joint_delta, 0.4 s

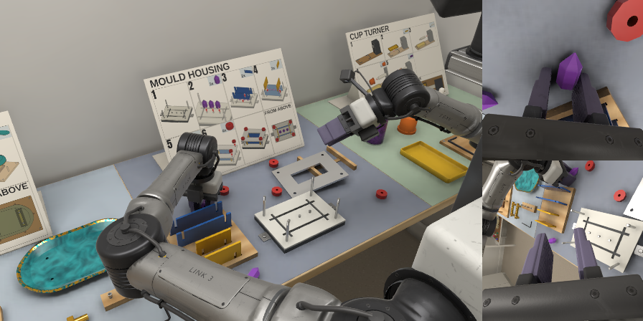R joints 64 42 -50 129 -110 66 64, 466 -69 228, 41 71 -57, 42 -71 -57, 29. L joints 76 29 -83 76 -102 87 3, 619 170 12, 0 0 -100, -70 -71 0, 29. Torso joints 228. Base. Camera -74 454 693, 70 -40 -59, -50 -86 -1

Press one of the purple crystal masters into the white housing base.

L501500499502497500502471 B500500500
